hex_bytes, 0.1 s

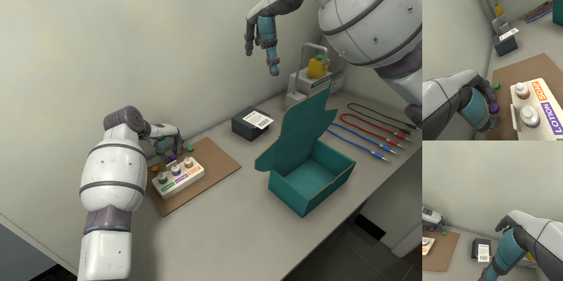R 113 245 589, 0 100 0, -31 0 95, 85, tips 21 -14 152, 22 130 152, 9 54 93. L -197 584 590, 0 100 0, -53 0 -85, 38, tips 21 -29 153, 33 -87 155, 9 -87 155. Base. Camera 1471, -5 67 74, 100 8 0

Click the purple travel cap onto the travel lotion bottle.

80080080080080080047B8008008008008008008008008007FF800822800800800AD8800800800800800800800800800800800800
